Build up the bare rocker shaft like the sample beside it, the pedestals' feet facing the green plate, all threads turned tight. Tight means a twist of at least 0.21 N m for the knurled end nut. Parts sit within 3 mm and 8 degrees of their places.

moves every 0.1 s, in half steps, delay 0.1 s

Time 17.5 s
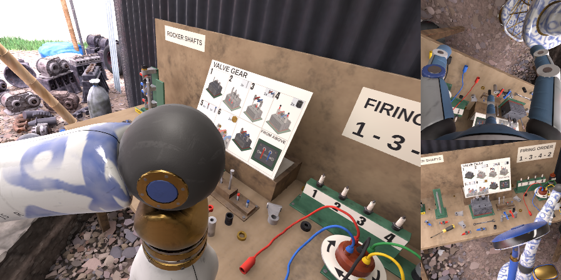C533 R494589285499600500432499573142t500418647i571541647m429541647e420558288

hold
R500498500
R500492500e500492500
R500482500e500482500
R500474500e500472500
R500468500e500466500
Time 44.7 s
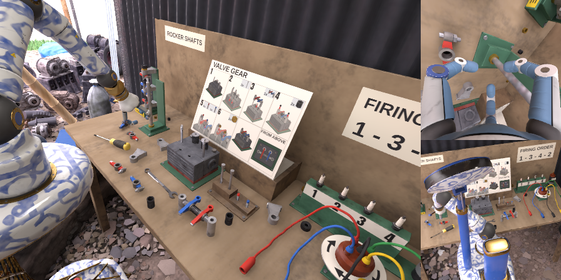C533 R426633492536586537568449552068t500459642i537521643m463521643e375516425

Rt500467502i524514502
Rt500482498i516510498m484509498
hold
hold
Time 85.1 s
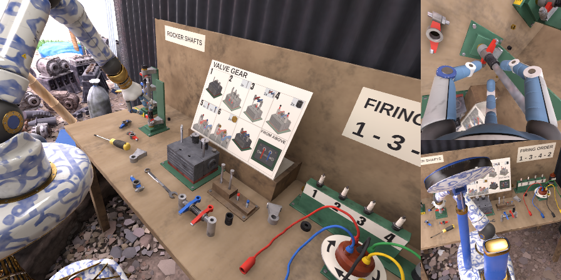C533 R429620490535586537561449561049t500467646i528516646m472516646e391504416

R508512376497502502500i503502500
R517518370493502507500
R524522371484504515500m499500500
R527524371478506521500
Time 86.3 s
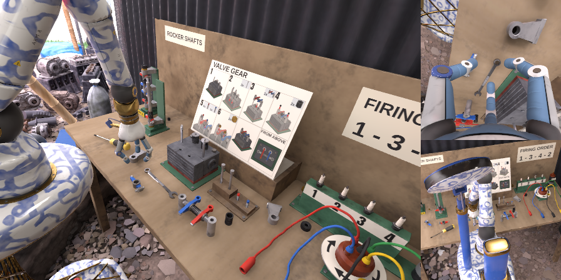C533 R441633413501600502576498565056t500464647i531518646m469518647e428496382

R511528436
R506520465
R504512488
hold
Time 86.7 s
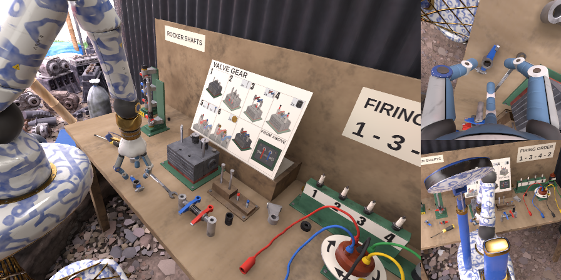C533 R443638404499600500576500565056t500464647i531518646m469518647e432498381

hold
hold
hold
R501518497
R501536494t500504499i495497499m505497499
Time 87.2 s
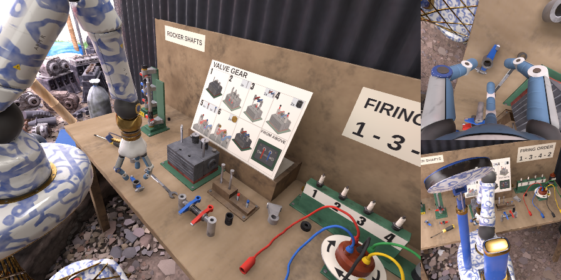C533 R443639404500600500576500565056t500464647i531518646m469518647e433499383

R502544496t500502500i498499500m502499500
R502540499t500504499i495497499m506497499
R500530500t500499501i501501501m499500501
R500518500
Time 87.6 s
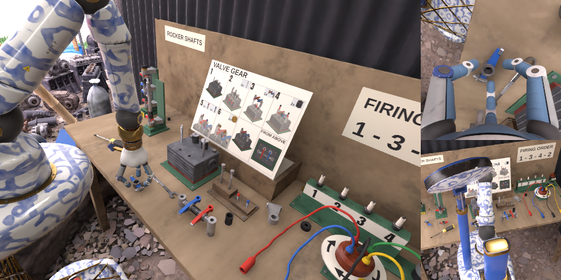C533 R443648404499600500576500565048t500468646i527516646m473516646e436505391

hold
R500502500m499501500
hold
hold
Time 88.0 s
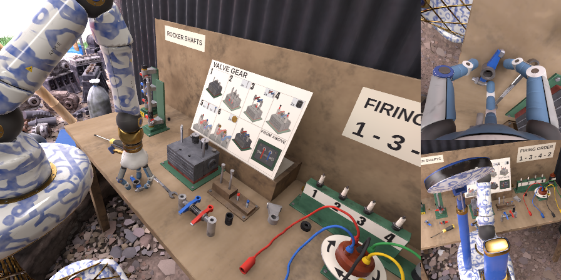C533 R443649404500600500576500565052t500466647i529517647m471517647e436506392

Rt500504500i497498500m503499500
Rt500506500i495497500m505498500
Rt500506500
Rt500506500i495497500m505497500
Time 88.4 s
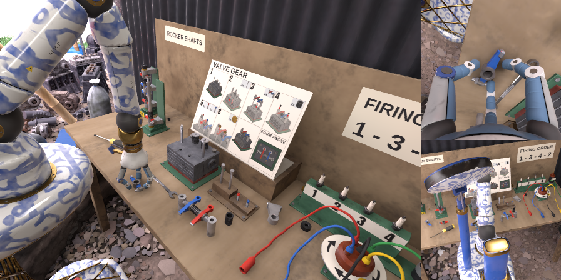C533 R443649404500600500576500565043t500471647i525515647m474515647e436506392

Rt500506500i495497500m505497500
Rt500506500i495497500
Rt500506500i495497500m505497500
Rt500506500i495497500m505497500
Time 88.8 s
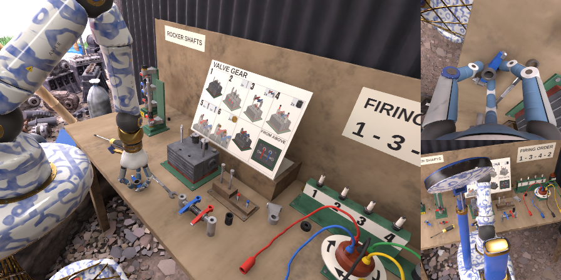C533 R443649404499600500576500565031t500477647i520512647m479512647e436506392

Rt500501500i498498500m505497500
Rt500504498i497498498m503498498
Rt500509496i491494496m508494496
Rt500515493i486491492m513491492
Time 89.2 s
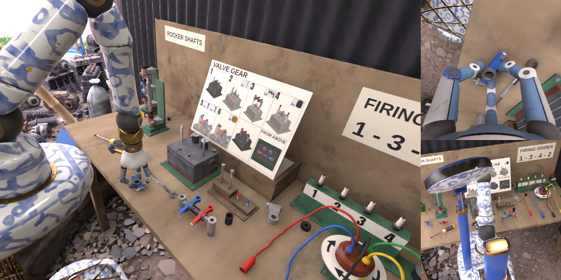C533 R443649404499600500576500565025t500478647i516511646m483511646e436506392

Rt500516493i486490492m514489492
Ri490491494m512489493
Rt500515494i492491495m511489493
Rm510488493
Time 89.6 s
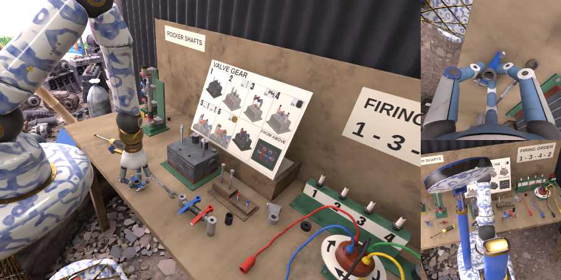C533 R443649404499600500576500565021t500479647i513510645m485511645e436506392

hold
R500496500
R500484500
R499466506t500515493i493490495m510488493
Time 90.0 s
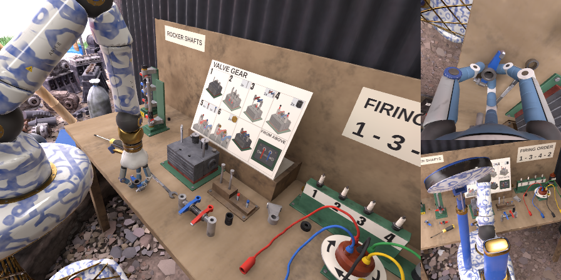C533 R443648404499600500576500565021t500479647i513509645m485511645e435505391

R499440524
R497418547m509487493
R494410568
R493412581500498500500
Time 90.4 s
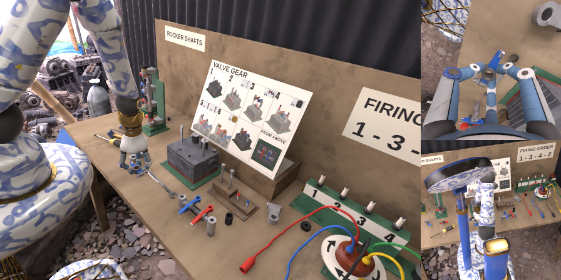C533 R442632412500600500576500565021t500478647i513509645m485510645e429496381

R492416588
R493418593501496502500t500516493i494491496m508487494
R492422595e488494503
R491424596501498502500
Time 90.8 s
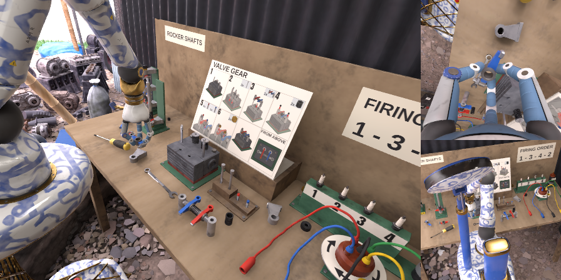C533 R441615432500600500575500567021t500478647i513509645m485510645e423492379

R491426596501498502500
R492428598501496502500t500517492i495490496m508487494
R491430601
R491432601500498500500
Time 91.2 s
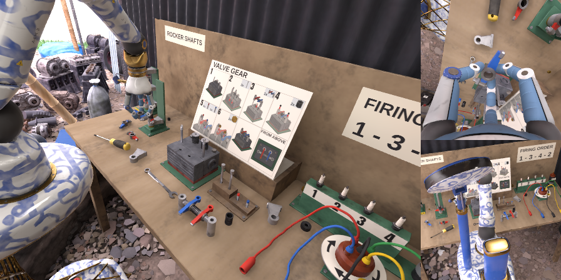C533 R439599452499600500573501568021t500478647i513509645m485510645e422494385

R491434601500498500500i496490497m507486494
R491436601502496499500
R490438604
R490440606503498501500
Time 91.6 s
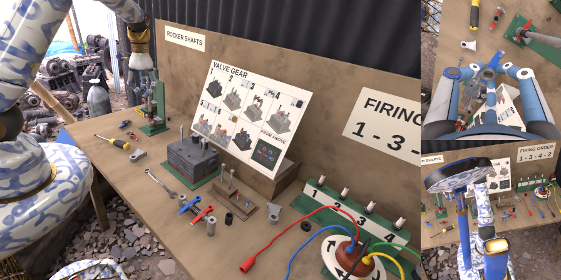C533 R437586474499600500572501569021t500478647i513508645m485509645e423500397

R490448611
R492458610502498499500i497490497
R492484591
R494508565
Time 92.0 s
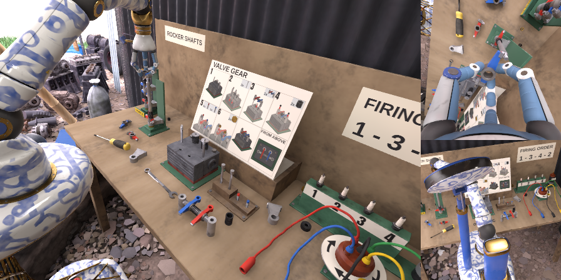C533 R434577496499600500571501570021t500478647i514508645m485509645e422514415

R499516536
R501512513m506487495
hold
hold
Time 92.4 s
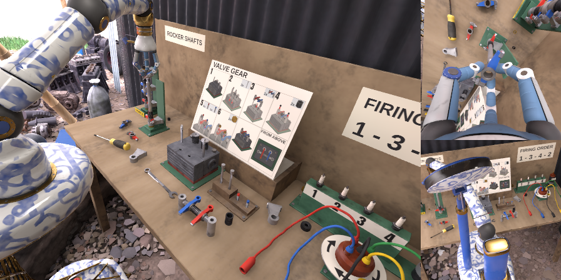C533 R434580500499600500571500570021t500478647i514508646m484509645e421519420

hold
hold
hold
R502508503495504503500
R503518508492506505500
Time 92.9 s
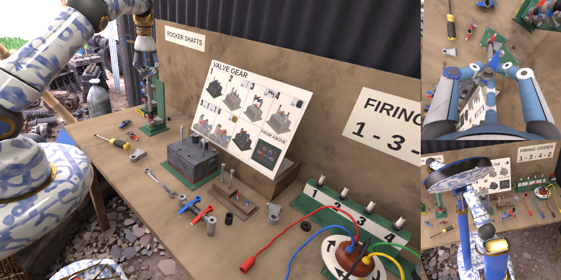C533 R434580500498600499572502570021t500478647i514508646m484509645e421520421

R503528508
R499528503498502501500
R499526498
R499528498
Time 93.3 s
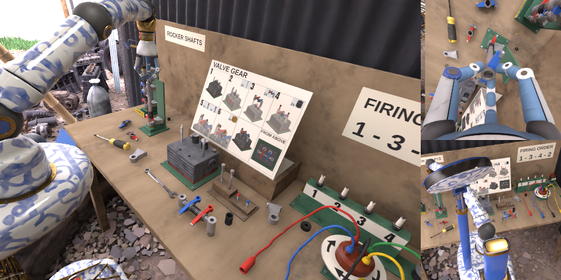C533 R434587501497600496573505568021t500478647i514508646m484509645e421525424

R502530499t499518491i498490496
R502530499
R500520500
hold
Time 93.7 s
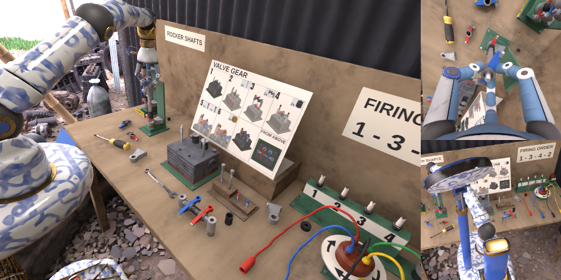C533 R435593501497600496573505568022t500478647i514508645m485509645e422525423

hold
hold
Rt500499498i498490497
Rt500495499i498492498m504492497
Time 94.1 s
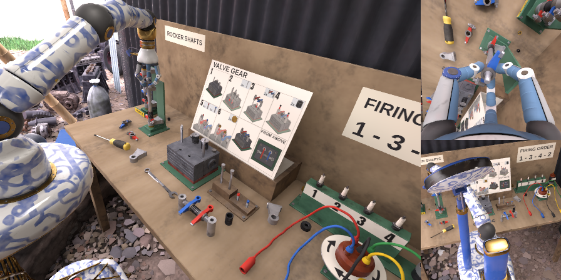C533 R435593501497600497573505568022t500476647i514507645m485509645e422525423

Rt500496498m504493497
Rt500496498i497495498
Rt500495498
Rt500491500i496495497
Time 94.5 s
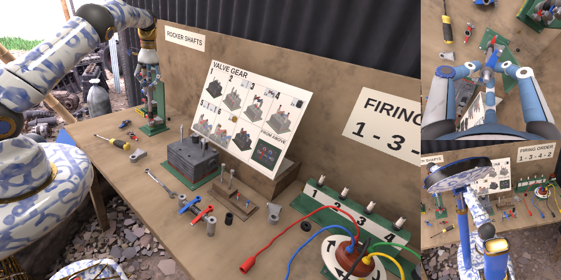C533 R435593502497600497573504568025t500470645i515505645m485507645e422525423

Rt500488501m504495497
hold
hold
hold
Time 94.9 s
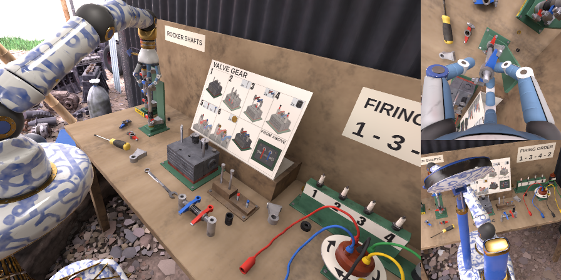C533 R435593502497600497573504568033t500458646i514505645m485507645e422525423

hold
R495512496508500490500e505472478
R492526495520500480500e503444460
R491538494528500470500
R490546492535500466500
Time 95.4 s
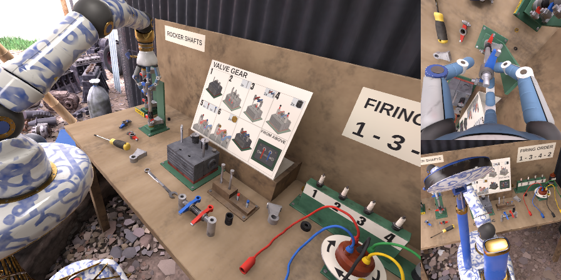C533 R435596502507600506573491567033t500458646i514504644m485507644e422517417

R490550492537500462500
R491552489537500465500
R490562492528498473500
R491570494520498483500
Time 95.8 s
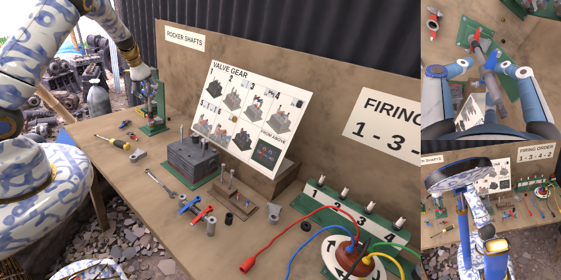C533 R435607502532590530566456560033t500458646i514504644m486507645e411507414

R492570495
R494562494
R497550495500500500500t500496501
R498538497i497495498
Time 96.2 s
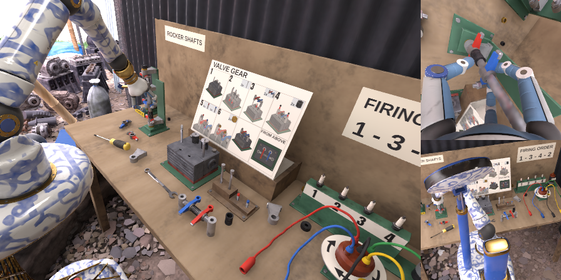C533 R435620501537585537563448557034t500458646i514505645m485509645e404511420

R498522497
R498512497e512508504
Ri497495497m504493497
hold
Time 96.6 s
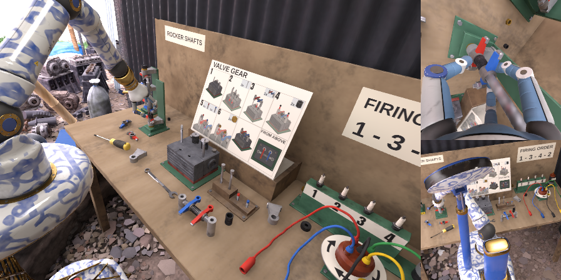C533 R435624501537585537563447557036t500454647i514505645m485509645e404513421

R496504498
hold
hold
R496504498497506502500
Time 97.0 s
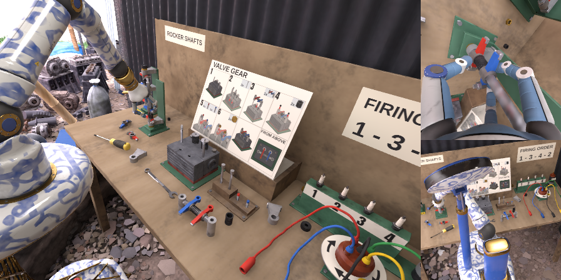C533 R435624501537585537563447557036t500454647i514505644m485509645e404513421

R496504498497510502500
R496504498498510504500
R496502498498508504500
hold
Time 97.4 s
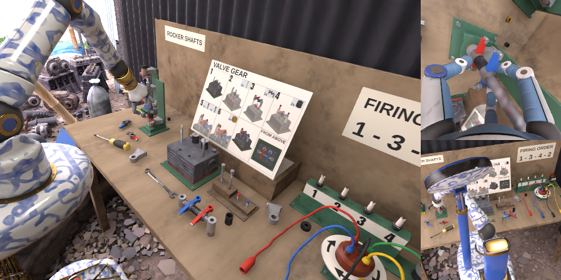C533 R435624501539585534567448553036t500454647i514505644m485509645e404513422

hold
R498502497498502501500
hold
hold
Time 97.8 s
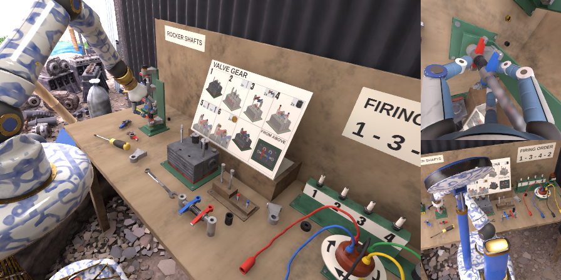C533 R435624501541585534567447552036t500454647i514504644m485509645e403514422

R495504496498500504500i498497498m503495498
Ri499499499m501498499
Ri501500500m499500500
R498498497t500498500i501500500m499500500
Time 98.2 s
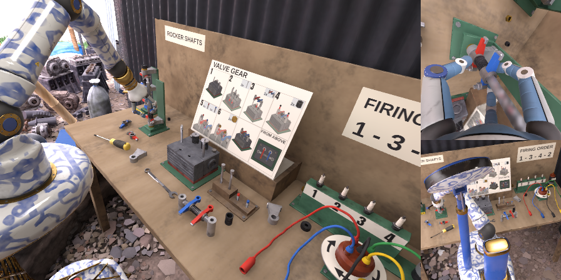C533 R434624501540585534567448552038t500454647i515506645m485511646e403514422

R498482497t500497500i502500500m498499500
R496462493t500496500i502500500m498500500
R479452478t500495500i506503500m493502500
R464458459497498502500t500497500i512508501m488506500
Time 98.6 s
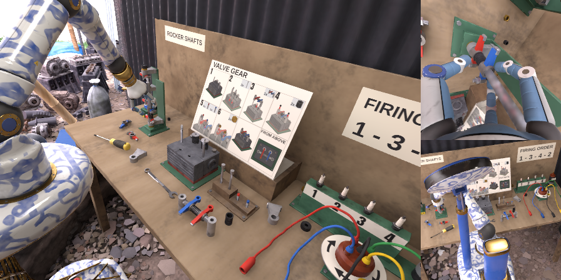C533 R433618499539586534568448552045t500450647i518507645m481511646e403509418

R468482432489492505500t500500499i516511502m484508501
R481508408482486509500t500503500i513510501
R495526389474478515500t500504500
R502536380467470519500t500504500m497502500
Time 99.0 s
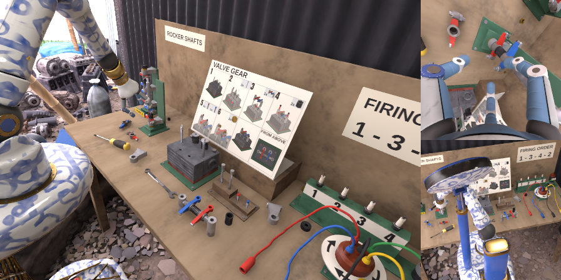C533 R428618481531591527564459564067t500452646i533518646m467519647e405501409

R508542379465466523500t500504500i501502500
R509546380464466525500t500505500
R509548380468466528500t500505500e597516454
R508550383473468524500t500505500e591522456
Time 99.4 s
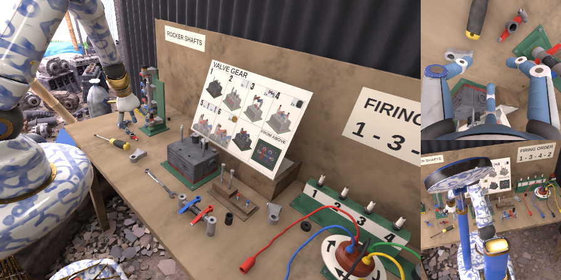C533 R429627455511599509550486585065t500457646i534520646m466520647e422501399

R509550399481476519500e569522470
R505548423487486513500e545522485
R504536455493494507500e525516498
R502524477
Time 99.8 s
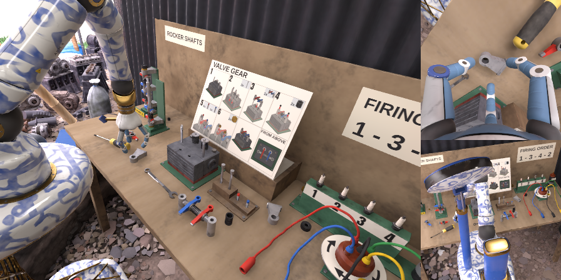C533 R430637439500600501540499592063t500460646i534520646m466520647e432505395

hold
hold
hold
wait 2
R502520499t500505500i496498500m504498500
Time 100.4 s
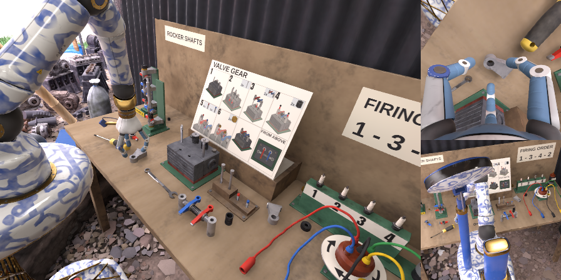C533 R430638438500600500540500592063t500460646i534520646m466520647e432505396

R502538499500498500500
R502544499t500505500i496498500m504498500
R502540499t500505500i496498500m504497500
R500530500t500502500i498498500m503498500
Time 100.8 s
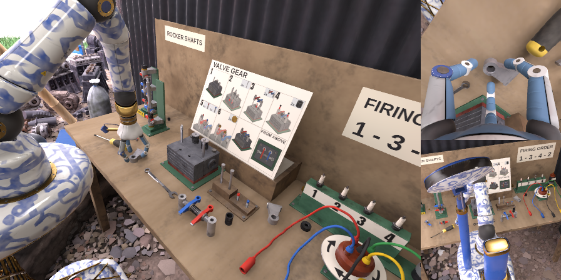C533 R430646438500600500539500592053t500466646i529518646m470517647e434510402

R500518500t500506498i492495498m509495497
R500508500t500501500i500499500m501500500
Rt500505499i494497498m506497498
Rt500499501i502501501m497502501
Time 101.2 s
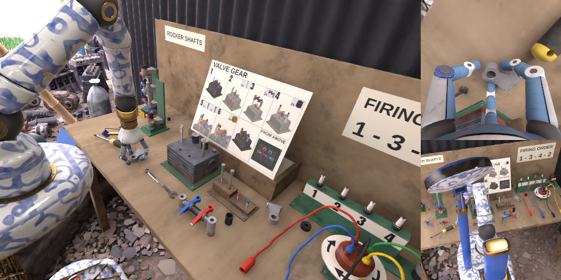C533 R430649438500600500539500592041t500471646i525514645m476514645e433512404

Rm498501501
Rt500500501i501500502m500500502
Rt500504501i497498501m503498501
Rm504498500
Rt500505500i495497500m505497500
Rt500506500i495497500m505497500
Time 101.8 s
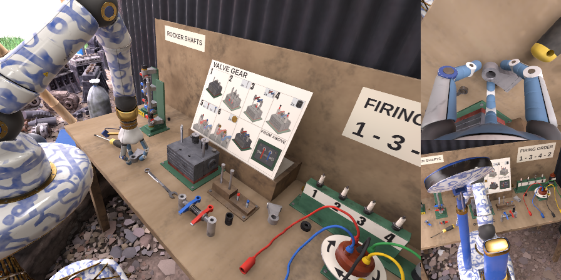C533 R430649438500600500539500592038t500473647i524513647m477514647e433512404

Rt500506500i495497500m505497500
Rt500506500i495497500m505497500
Rt500503499i496498499m503498499
Rt500507496i490495495m510495495
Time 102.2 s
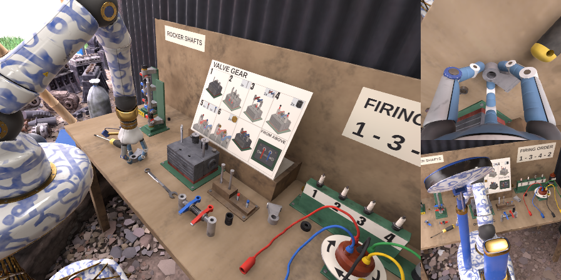C533 R430649438500600500539500592029t500479647i520511648m480511647e433512404

Rt500512494i484491491m516491491
Rt500513493i482490490m517490490
Rt500512494m517491491
Rt500512495
Ri483491491
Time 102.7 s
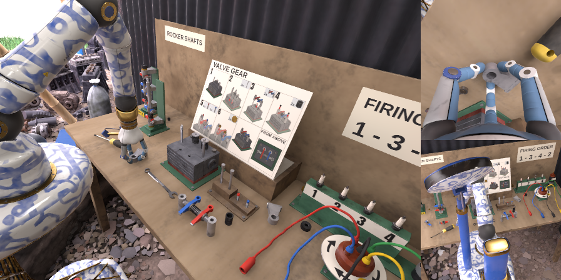C533 R430649438500600500539500592026t500480646i519511646m481510646e433512404

hold
R500496500
R500482500
R502464503
R507436519
R516410540
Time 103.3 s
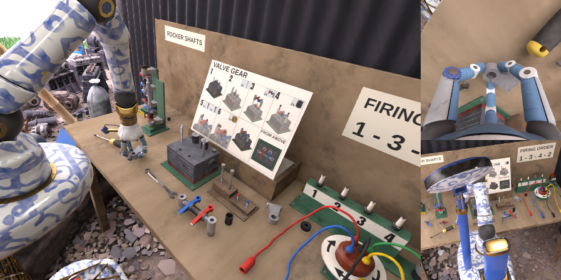C533 R431641439500600500539500592026t500480646i519511646m481510646e433508399

R522398557500502500500
R523398569500506500500
R520400575501512502500e496490486
R516400577501516502500e495496496
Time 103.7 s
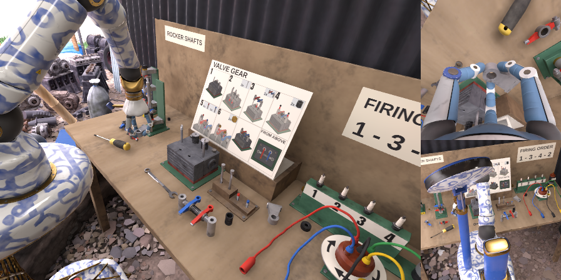C533 R435620453500600500543500590026t500480646i519511646m481510646e432503392

R515402578500520500500
R509402580500524500500m517493492
R502404582500524500500
R500404581500524500500
